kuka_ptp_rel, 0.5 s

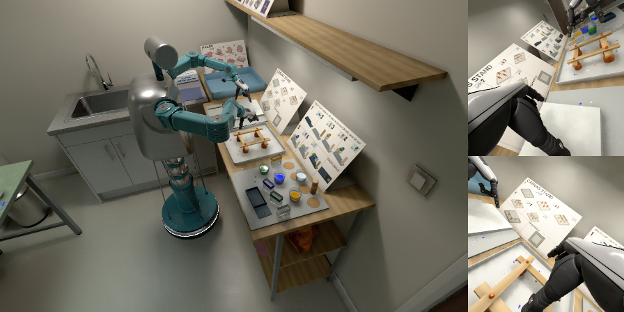R joints 106 56 -108 127 48 -54 80, 482 -159 1050, 9 18 -98, 98 18 13, 72, tips 15 -12 123, 16 105 124, 6 43 74. L joints 99 47 -103 89 106 -41 -11, 554 177 1022, -4 -11 -99, -68 73 -5, 72, tips 15 12 123, 15 -105 124, 6 -43 74. Torso joints 352. Base. Camera 117 -1264 1832, 17 73 -66, 96 -28 -6

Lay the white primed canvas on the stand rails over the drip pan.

R: PTP_REL {A1 -4.96, A2 -22.14, A3 3.92, A4 -17.16, A5 1.69, A6 -3.07, A7 10.70}
R: GRIP(71.6)
L: PTP_REL {A1 4.40, A2 5.88, A3 -6.30, A4 1.67, A5 -9.26, A6 3.51, A7 21.06}
L: GRIP(71.3)
SET_torso({t1 1.0})
